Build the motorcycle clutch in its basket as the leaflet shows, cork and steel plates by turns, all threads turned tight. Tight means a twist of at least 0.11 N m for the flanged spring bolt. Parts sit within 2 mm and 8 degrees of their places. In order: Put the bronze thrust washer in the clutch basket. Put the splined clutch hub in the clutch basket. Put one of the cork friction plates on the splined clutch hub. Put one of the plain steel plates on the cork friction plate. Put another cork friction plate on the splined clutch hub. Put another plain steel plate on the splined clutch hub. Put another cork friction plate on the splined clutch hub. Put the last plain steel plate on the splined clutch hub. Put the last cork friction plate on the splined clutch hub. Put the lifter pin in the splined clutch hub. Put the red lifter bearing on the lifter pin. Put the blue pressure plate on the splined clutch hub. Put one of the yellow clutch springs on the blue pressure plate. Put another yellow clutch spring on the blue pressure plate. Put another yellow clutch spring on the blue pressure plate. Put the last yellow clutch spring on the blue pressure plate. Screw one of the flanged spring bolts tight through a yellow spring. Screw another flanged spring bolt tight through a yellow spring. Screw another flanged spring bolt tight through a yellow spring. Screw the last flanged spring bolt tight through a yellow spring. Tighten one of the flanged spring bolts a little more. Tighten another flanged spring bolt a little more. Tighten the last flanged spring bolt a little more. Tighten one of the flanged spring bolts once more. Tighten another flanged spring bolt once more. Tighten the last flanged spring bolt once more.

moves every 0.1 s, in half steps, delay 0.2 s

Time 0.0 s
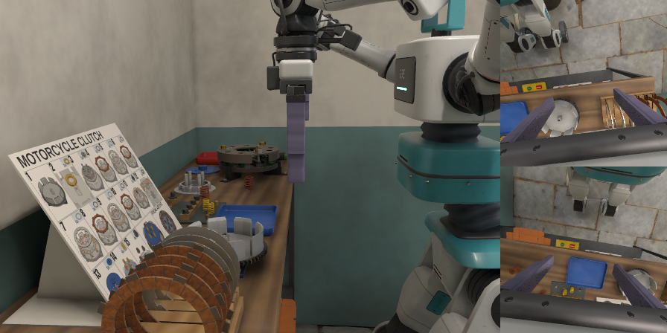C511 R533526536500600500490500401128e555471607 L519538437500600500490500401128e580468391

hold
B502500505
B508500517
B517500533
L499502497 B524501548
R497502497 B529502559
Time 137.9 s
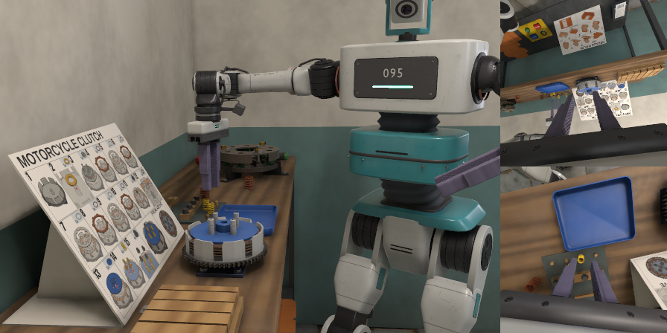C511 R474573548500600499455499411030e485507622 L582548447417550526470500405040e686556469

R500510500
R500502500
hold
hold
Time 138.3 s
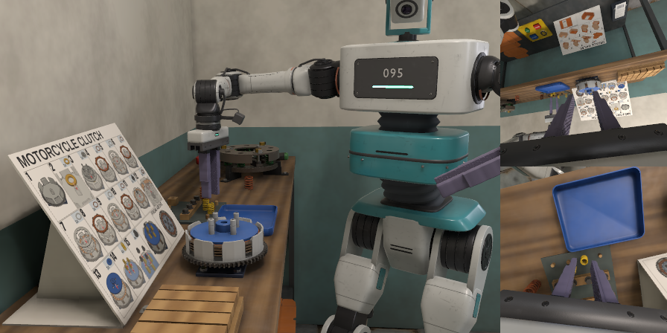C511 R474577549500600500454500411030e485508624 L582548447417550526470500405040e686556469

hold
R499516497
R497532497
R496536498
R498532499
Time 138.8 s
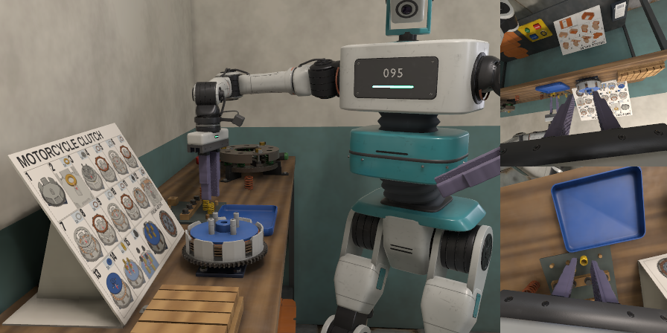C511 R474580549500600500454500411030e485508623 L582548447417550526470500405040e686556469

R500518500
R500504500
hold
R500500500500500500470
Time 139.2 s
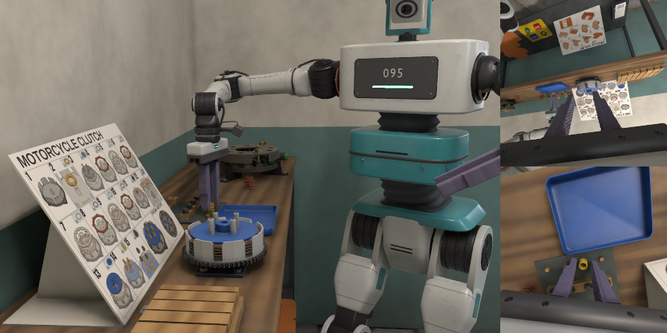C511 R474585549500600500454500411030e485510623 L582548447417550526470500405040e686556469

hold
hold
hold
hold
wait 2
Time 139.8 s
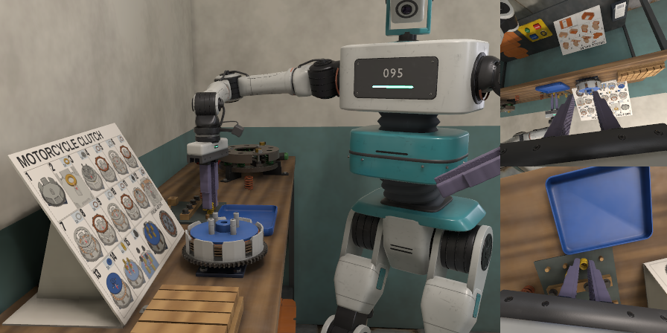C511 R474585549500600500454500411017e485510623 L582548447417550526470500405040e686556469

hold
R500484500
R502466496
R506448474
R512438449
R515440422501498498500e471498423
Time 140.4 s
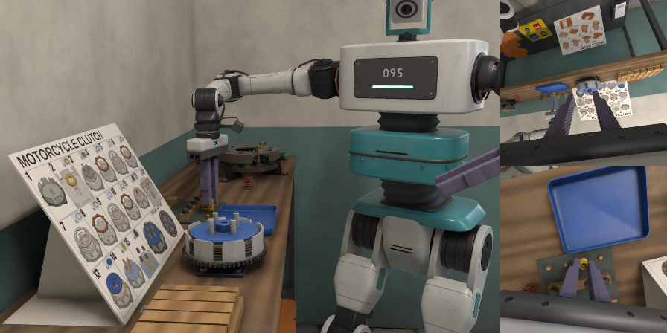C511 R474581548500600500454500411017e485509623 L582548447417550526470500405040e686556469

R521446401501496498500e469496401
R523454393500496500500e475492392
R523460391e485492390
R526462390499498502500
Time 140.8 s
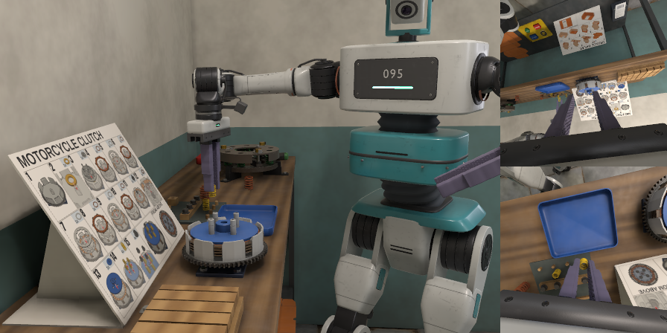C511 R477568532501600500456501410017e479509607 L582548447417550526470500405040e686556469

R526464390499496502500
R524466389
R525468387497498501500
R523472386497496501500
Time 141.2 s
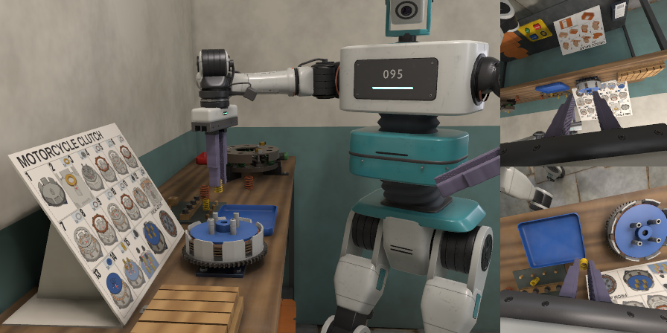C511 R483559507500600501458501409017e478506581 L582548447417550526470500405040e686556469

R523476386
R523484391497496501500
R522494399497496501500
R515516426
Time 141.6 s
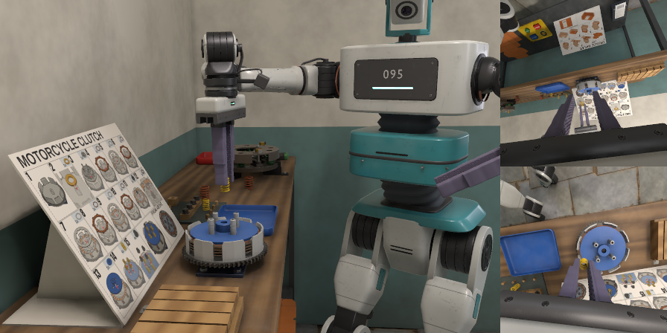C511 R488553482501600501460501409017e485502555 L582548447417550526470500405040e686556469

R508534454497498501500
R500536478
R498530495
R500518500
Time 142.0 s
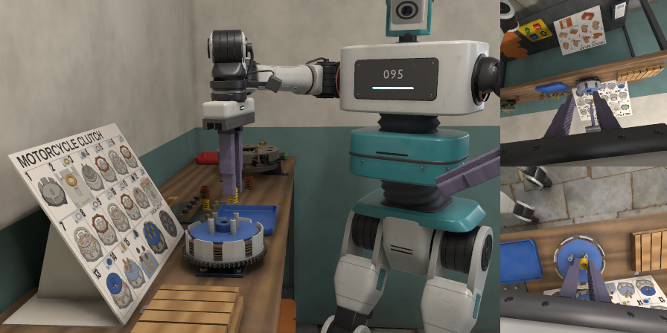C511 R492554466501600501461501408017e496501539 L582548447417550526470500405040e686556469

hold
hold
hold
R499508502
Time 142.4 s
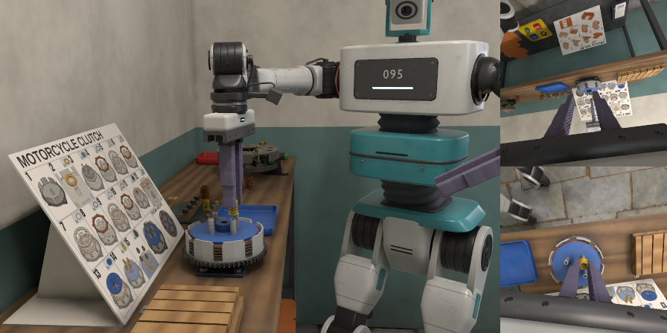C511 R492560465500600499462500408017e496503539 L582548447417550526470500405040e686556469

R497514501
R497516501
R500514500
hold
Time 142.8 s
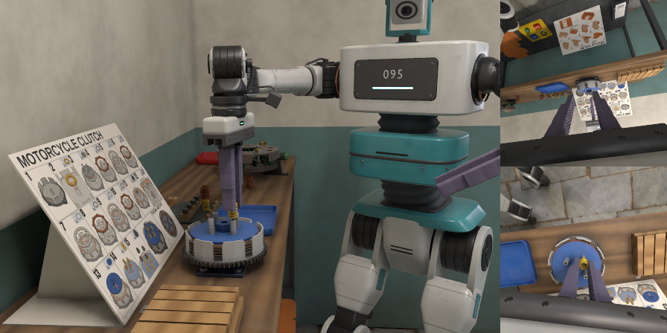C511 R492562465500600500462500408017e495504539 L582548447417550526470500405040e686556469

R500502500
hold
hold
R500512500
R502524501502500501500
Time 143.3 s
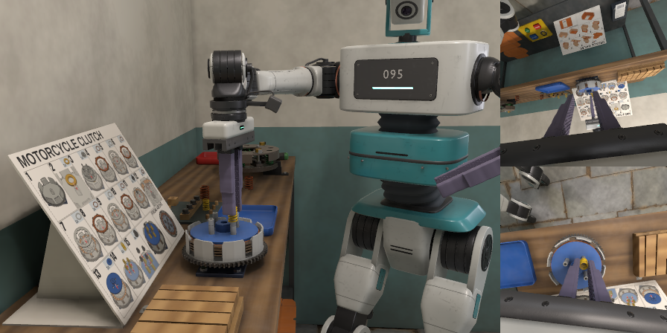C511 R492563465500600500462500408017e495505540 L582548447417550526470500405040e686556469

R502528501
R501524498500500500510
R500514500
hold
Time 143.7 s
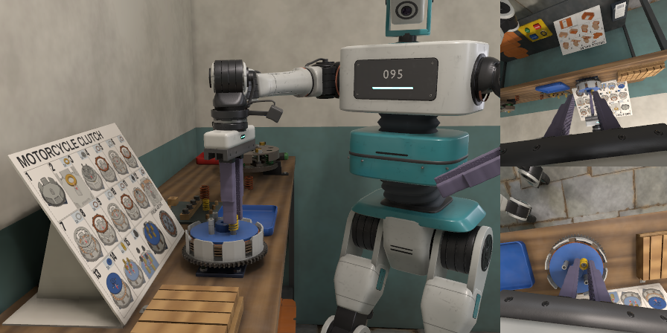C511 R492568465500600500462500408017e495507539 L582548447417550526470500405040e686556469

hold
hold
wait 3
R500482500
R498466504500500500503
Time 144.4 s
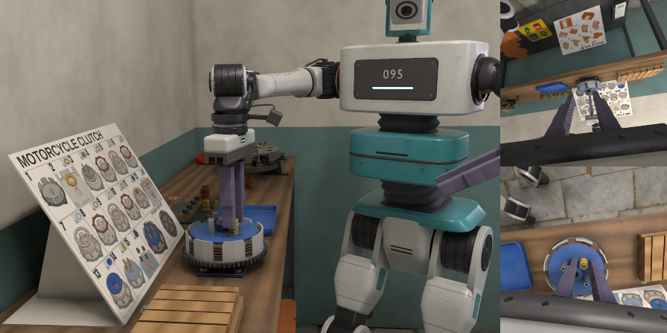C511 R492569465500600500462500408027e495508540 L582548447417550526470500405040e686556469

R495458524500496500500
R488460551500490500500
R478472584500486500500
R474486610500484500500
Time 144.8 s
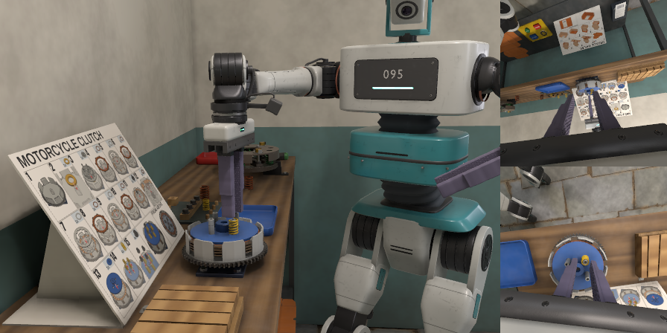C511 R492563467500600500463500407027e494505542 L582548447417550526470500405040e686556469

R472498620501484498500
R472504620501484498500
R472510620503486499500
R472512620503488499500
